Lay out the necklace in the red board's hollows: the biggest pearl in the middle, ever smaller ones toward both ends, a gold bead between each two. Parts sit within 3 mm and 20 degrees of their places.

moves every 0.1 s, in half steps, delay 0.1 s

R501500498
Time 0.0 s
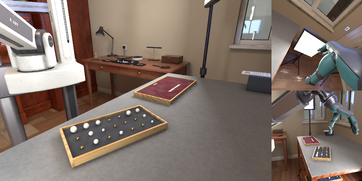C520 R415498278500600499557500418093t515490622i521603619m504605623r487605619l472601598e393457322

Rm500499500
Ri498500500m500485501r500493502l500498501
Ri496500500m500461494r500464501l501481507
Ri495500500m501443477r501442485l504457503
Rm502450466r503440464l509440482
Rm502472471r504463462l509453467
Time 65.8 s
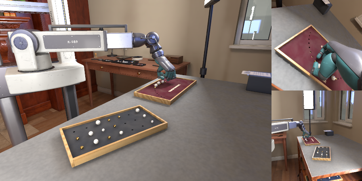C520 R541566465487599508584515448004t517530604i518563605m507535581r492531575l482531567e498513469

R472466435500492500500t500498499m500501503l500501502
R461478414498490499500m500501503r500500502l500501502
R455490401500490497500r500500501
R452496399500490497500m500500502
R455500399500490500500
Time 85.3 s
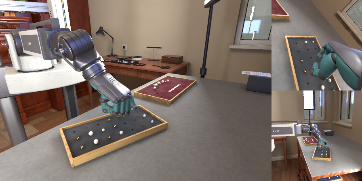C520 R487562359495600502594506467006t518530604i518565605m507536586r492531578l482532570e446510382

R493514489498502499500
R498506496
hold
hold
R500510500t500503500i501497499
R501522498t500505500i501495499
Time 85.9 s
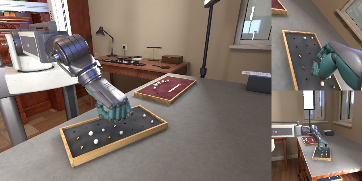C520 R486564357495600502594505466006t518530604i518565605m507536586r492531578l482532570e444513380

R500524497
R500520497i500495499
R498514499t499502500i500495499
Rt500502500
R500502497t500503500i501496499
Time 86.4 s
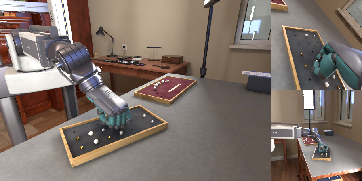C520 R486569357495600502594505467000t517535604i519557604m507536586r492531578l482532570e444517380

R500502497t500503500i501496499
Rt500504500
Rt500500499i500499500
Rt500501498i500499499m500499497r500499497l501500498
R501500498m500498496r500499496l501499497
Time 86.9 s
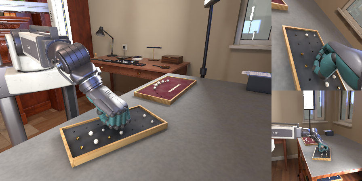C520 R486570357495600502594505467000t517538604i520554603m507536586r492531578l482532570e444517380

R501498498t500502499i500497498m500498496r500499496l501499496
R498496499m500499496r500499496l501499497
R498490499r500499496l501500497
R500484497m500500497
R500480497r500500497
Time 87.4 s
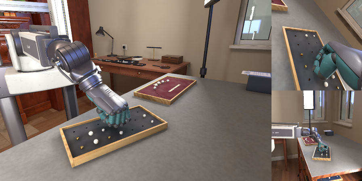C520 R486568357495600501594505466000t517538604i520554603m507534580r492529573l483531565e444516380

R498480499
R498486499
hold
hold
hold
R508488506502498501500
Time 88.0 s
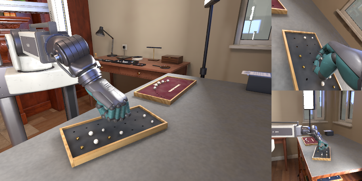C520 R486565357495600501594505467000t518538604i519554603m507534579r492529571l483531564e444513380

R519476518502496501500
R537474537502494501500
R552482554500492500500
R561490568499492502500
R563496575502492501500
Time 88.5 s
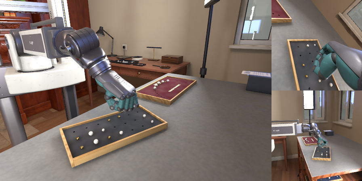C520 R493560365494600502595506470000t518538604i519554603m507534579r492529571l483531564e450509385

R561498578502492501500
R558500581502492501500
R553500585502492501500
R549500584502490501500
R545500586503490500500
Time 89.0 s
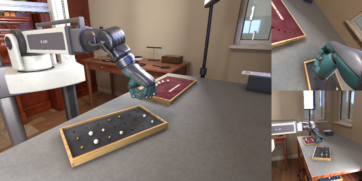C520 R508560386492600501597508477000t518538604i519554603m507534579r492529571l483531564e463508401

R542500589503492500500
R538500591502492501500
R534500593502492501500
R530500592502492501500
R526502594503492500500
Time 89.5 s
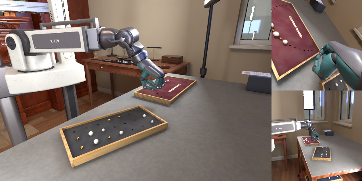C520 R519560411490600501598510485000t518538604i519554603m507534579r492529571l483531564e473508419

R521506587503492500500
R515514578502492501500
R510524556502492501500
R506530535
R502530514501496498500
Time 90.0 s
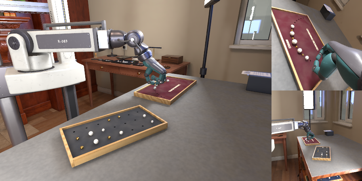C520 R524563432489599500599511492000t518538604i519554603m507534579r492529571l483531564e477510435

R500526503
R500520497
R499512494
R498506496
hold
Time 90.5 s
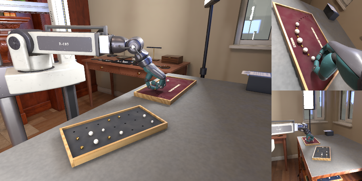C520 R524569434490599500599510494000t518538604i519554603m507534579r492529571l483531564e477515436

hold
hold
R501500496t500501500i500498499
R501502496t501500500i500499500r500499500
Rt500499500i500501500r500500501
Rr500501500
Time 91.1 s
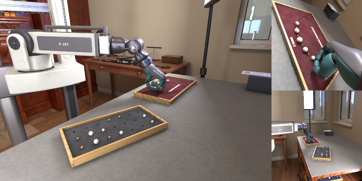C520 R524569434490599500599510494000t518538604i519554603m507534579r492529572l483531564e477516436

Rt500498500i500502500r500500499
Rt500498500i500502501r500500499
Rt500499500i500503501m500501503r499501503l499500502
R500490497t500496500i499505501m500501505r499501503l500500504
R500478497t500493500i499508501m500502506r499501503l500500504
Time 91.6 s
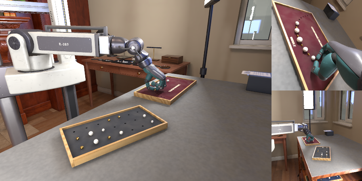C520 R524569434490599500599510494000t518536604i520557604m507535581r492530574l482531565e477516436

R497464485500510500500t500494501i499507501r500501503l500501504
R495456468500520500500t500498500m499501503
R490462439500528500500
R483476411498534499500r500500501l500501502
R477488396498536499500
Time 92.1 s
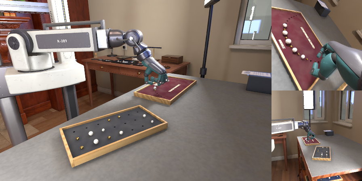C520 R523560425490600502597510479006t518530604i518565605m506536586r492531578l482532569e476509433

R474496393498536499500
R470500395498536499500
R466500397498536499500
R465500399497536500500
R462502399497536500500
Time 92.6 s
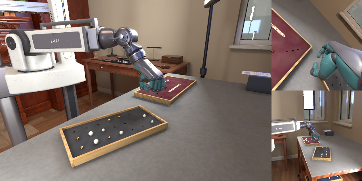C520 R516559399493600505585509449006t518530604i518565605m506536587r492531579l482532570e471508418

R458502401497536500500
R456500404497536500500
R452500406497536500500
R449500407498536499500
R448502408498536499500
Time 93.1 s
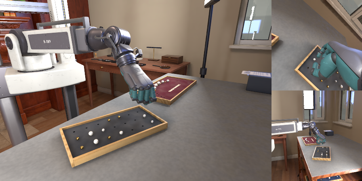C520 R504559374495600506564508424006t518530604i518565605m506536587r492531579l482532570e466508404

R443502410497536500500
R439502412497536500500
R437504412497536500500
R441510423497534500500
R448516437497532500500
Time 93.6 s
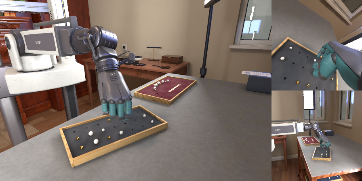C520 R490560352498600506537506407006t518530604i518565605m506536587r492531579l482532570e458509390

R463520456497528500500
R480522474497522500500
R491516488500514500500
R498508496500506500500
hold
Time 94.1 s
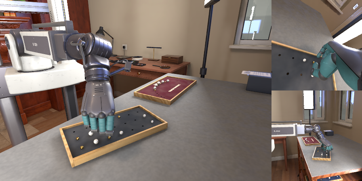C520 R483564344500600506518506402006t518530604i518565605m506536587r492531579l482532570e456512384

hold
R500512497t500501500i500499500
R498522496t500505500i500496499
R498524496i500495499
R498520499i500495499
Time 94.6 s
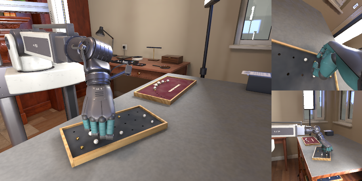C520 R483567344499600505518505402002t518533604i518563604m506536587r492531579l482532570e456514384

R498514499t500502500i501496499
R500508497i501496499
Rt500502500i501496499
Rt500503500i500496500
Rt500504500i500496500
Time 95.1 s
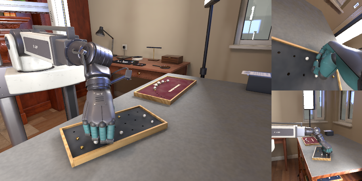C520 R483570344499600505518505402000t518536604i520556603m506536587r492531579l482532570e456517384

Rt500500499i500499500m500500499r500500499
Rt500501498i500500499m501499496r500499496l501499497
R500500497t500503498i500498498m501498496l501499496
R498498499m500498496r500499496
R498496499m500498496r500499496l501500497
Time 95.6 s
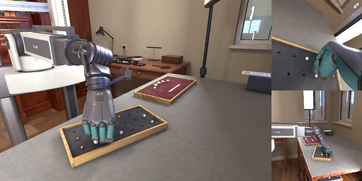C520 R483569344499600505518505402000t518538603i520554603m507535583r492531575l482531567e456517384

R500492497m500499496r500499496l501500497
R500486497r500499496
R500480497m500500498r500500497
R500478500
R500486500
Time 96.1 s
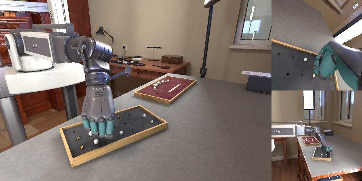C520 R483566344499600505518505402000t517538604i519555603m507534578r492530571l483531563e456515384

hold
hold
R505488507500496500500
R511474519500492500500
R522474543500490500500
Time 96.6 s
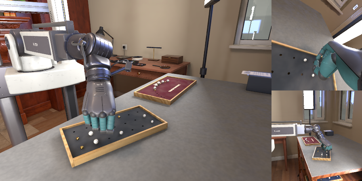C520 R484563345499600505520505402000t517538604i519555603m507534578r492530571l483531563e456512384

R535482566500488500500
R544490580500488500500
R547494585502488501500
R548498588503486500500
R549500589503486500500
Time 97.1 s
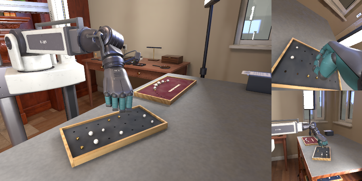C520 R494559364498600504530505405000t517538604i519555603m507534578r492530571l483531563e461509398

R549502589501486498500
R548502588501486498500
R548500588503486500500
R549500587503486500500
R549500587503486500500
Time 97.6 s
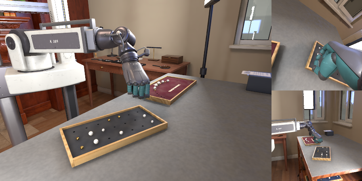C520 R507559388498600504542505409000t517538604i519555603m507534578r492530571l483531563e469509416

R548500588501486498500
R549500589501486498500
R549500589502486501500
R551500588502486501500
R549500587501488498500
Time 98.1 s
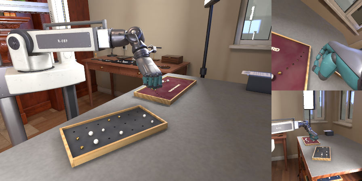C520 R520559412497600504553505415000t517538604i519555603m507534578r492530571l483531563e478509434

R548500588501488498500
R548500588503486500500
R549500587503486500500
R549500587503486500500
R549500589501486498500
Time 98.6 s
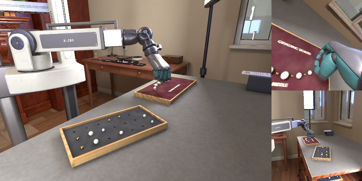C520 R532559436496600503562505422000t517538604i519555603m507534578r492530571l483531563e488509451

R548500588501486498500
R548500588501486498500
R547502585503486500500
R545508579503488500500
R538514568501488498500
